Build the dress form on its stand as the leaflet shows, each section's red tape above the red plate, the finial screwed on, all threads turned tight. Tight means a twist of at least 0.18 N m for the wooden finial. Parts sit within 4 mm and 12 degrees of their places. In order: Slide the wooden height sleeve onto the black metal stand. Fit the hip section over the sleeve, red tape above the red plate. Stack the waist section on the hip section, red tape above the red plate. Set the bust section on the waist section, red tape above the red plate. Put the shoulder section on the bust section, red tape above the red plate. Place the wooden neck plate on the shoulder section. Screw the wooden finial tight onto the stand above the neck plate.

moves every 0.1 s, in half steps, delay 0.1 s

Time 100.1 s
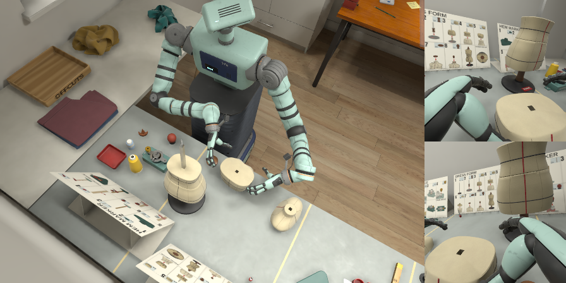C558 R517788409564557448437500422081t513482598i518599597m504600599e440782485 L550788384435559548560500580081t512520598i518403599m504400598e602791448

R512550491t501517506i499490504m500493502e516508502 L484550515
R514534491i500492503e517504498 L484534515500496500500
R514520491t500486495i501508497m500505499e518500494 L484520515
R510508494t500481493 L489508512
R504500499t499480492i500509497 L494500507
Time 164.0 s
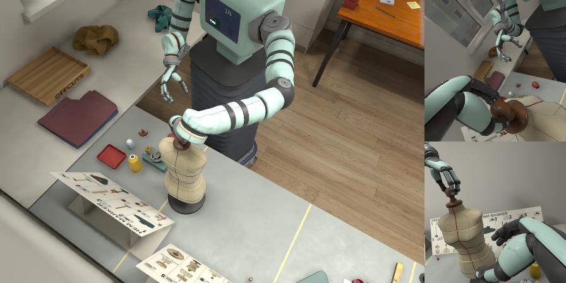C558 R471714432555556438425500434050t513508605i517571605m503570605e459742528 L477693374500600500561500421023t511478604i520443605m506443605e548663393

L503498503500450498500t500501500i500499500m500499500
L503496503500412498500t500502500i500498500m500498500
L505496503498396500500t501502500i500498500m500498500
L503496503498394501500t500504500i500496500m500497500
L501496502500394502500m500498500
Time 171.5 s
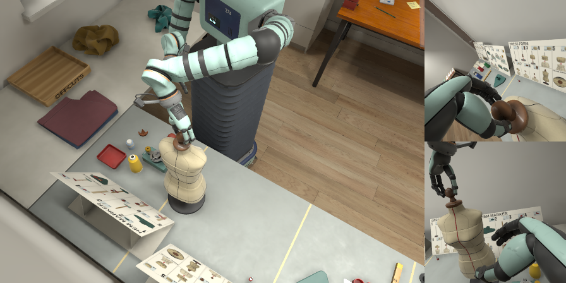C558 R471714432555556438425500434050t513508605i517571605m503570605e459742528 L478693374500600500430500571034t512484604i520437605m506438605e533632406

hold
hold
hold
hold
hold
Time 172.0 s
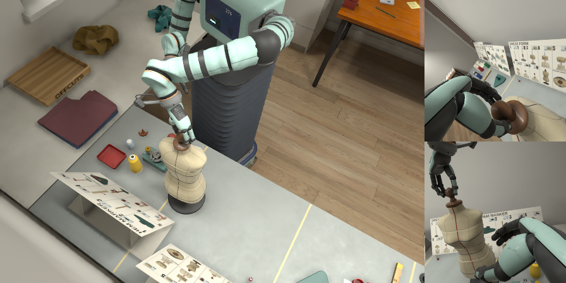C558 R471714432555556438425500434050t513508605i517571605m503570605e459742528 L478693374500600500430500571034t512484604i520437605m506438605e533632406

L501496504
hold
hold
L500496502500502498500i500501500m500501500
L500496502500504498500t500496500i500504500m500505500
L499496504500504500500
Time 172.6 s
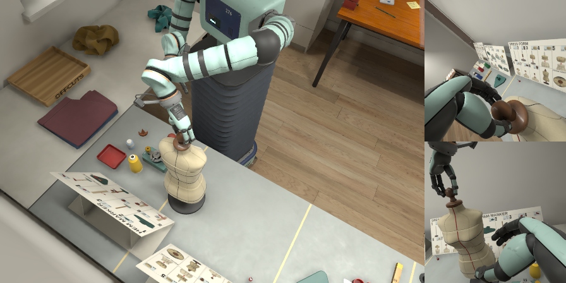C558 R471714432555556438425500434050t513508605i517571605m503570605e459742528 L478693374500600500431500572034t512484604i520438605m506438605e532632406

L501496504500504500500i500504500m500505500
L501496502500504500500t501500500i500499500m499500500
L501498502500504500500t501491498i500503499m499503498
L501498502500506500500t502478493i499510497m499509496
L501496502500512500500t504467487i498516495m500515494
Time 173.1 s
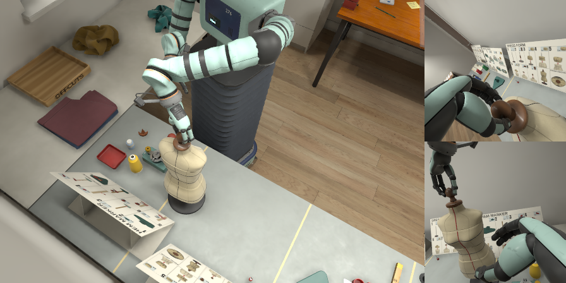C558 R471714432555556438425500434050t513508605i517571605m503570605e459742528 L478693374500600500434500575026t513480604i520442605m505443604e533632406

L504496501500546500500t503469488m500513495
L504498501500584500500t503469487i498516495m500514494
L504498501500600502500
L502498499501604502500t503472489i499515496m499513495
L502498500500604500500t502476491i499513497m499512496
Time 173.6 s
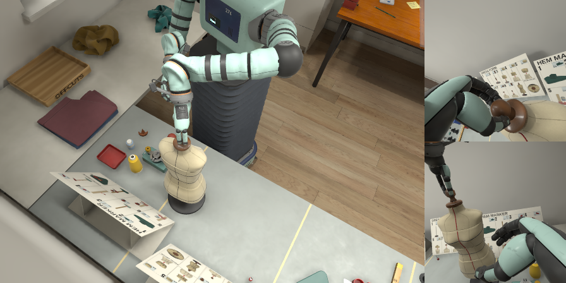C558 R471714432555556438425500434050t513508605i517571605m503570605e459742528 L478693374500600500492500600022t513478604i520442605m505444604e548637400

L502498500500604500500t501479493i499511498m500509497
L500498502502604500500t501482495i498509498m501507498
L500498502501606502500t500486496i498508498m501505498e560526499
L500498502501606502500t500489497i498506498m500504498
L499498504500604502500t500491498i499505499m500503499
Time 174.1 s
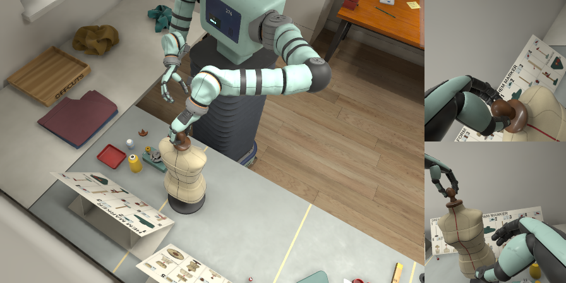C558 R471714432555556438425500434050t513508605i517571605m503570605e459742528 L478693374501600500580499560023t513478604i520441605m505444605e569647397

L499498504500604502500i499507499m500504499
L499498504502604500500t500486496i499510498m500507498
L499498504502604500500t501480493i498513496m500510496
L499498506502604500500
L501496506502606500500t501482494i498512497
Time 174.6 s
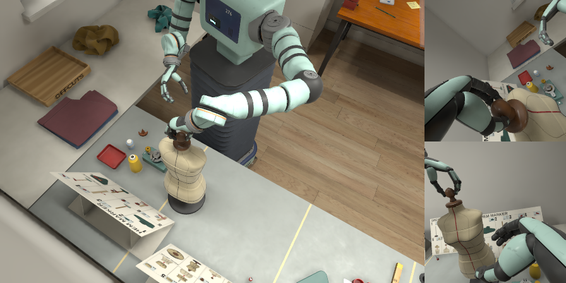C558 R471714432555556438425500434050t513508605i517571605m503570605e459742528 L478693373500600499594500466023t513477604i520441605m505444604e566656394

L501496506500598500500t501481494e402536498
L501498506500558500500t502481494
L503498507500518500500
Lt502483495i499511497m500508497
Lt502484495i499510497
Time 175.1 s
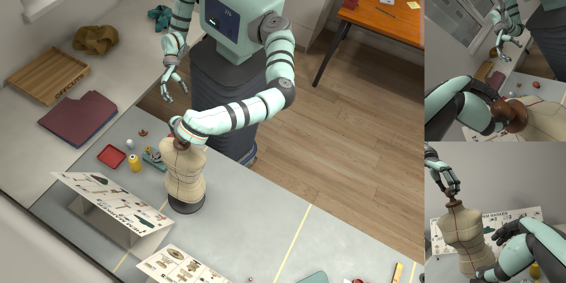C558 R471714432555556438425500434050t513508605i517571605m503570605e459742528 L477693373499600500561501421023t512478604i520442605m504444604e549663393

Lt502485496m501507498
Lt501489497i499507498m501505498
Lt501496499i500502499m500502499e492508500
L503498505500488498500t501500500i500499500m499500500e505516497
L503498505500450498500t500501500i500498500m499499500
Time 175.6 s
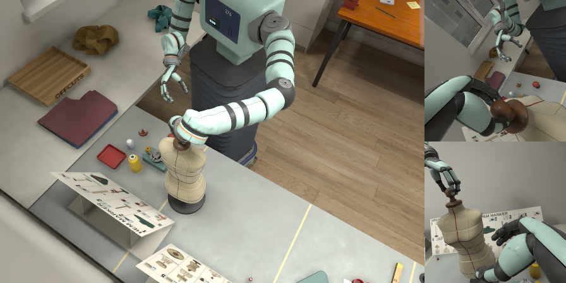C558 R471714432555556438425500434050t513508605i517571605m503570605e459742528 L477693374499600500562501421024t512479604i520442605m505443604e549663393

L503496505500412498500t501501500i500498500m500498500
L503496503498396500500t501502500i500497500m500498500
L503496503498394501500t501503500i500497500m500497500
L501494504500392502500t500503500i499497501m500498500
L499494504500392502500i499498500m500498499
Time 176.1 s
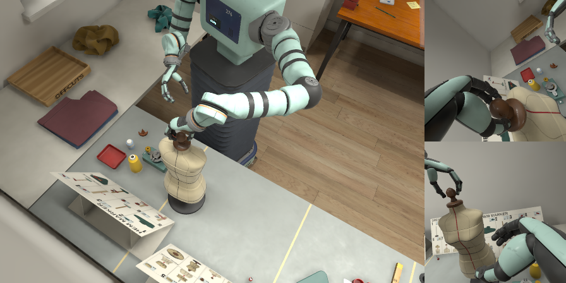C558 R471714432555556438425500434050t513508605i517571605m503570605e459742528 L478694373502600499600498494032t512482604i521437605m504439605e567661393

L497496505499394504500m500499499
L499496506499394504500t500501500i500501500m501500500
L499496506500394502500i500502500m501500501
L499496506498394501500
L499494506498392501500i500501500
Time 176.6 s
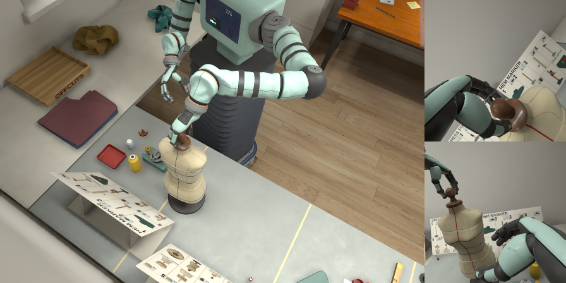C558 R471714432555556438425500434050t513508605i517571605m503570605e459742528 L478694374501600501558498581034t512483604i520437605m505438605e568653395

L499494506498392500500
L499494506496394499500
L499494506496396499500e406450525
L499494504496402499500
L499496506498412500500e414446544
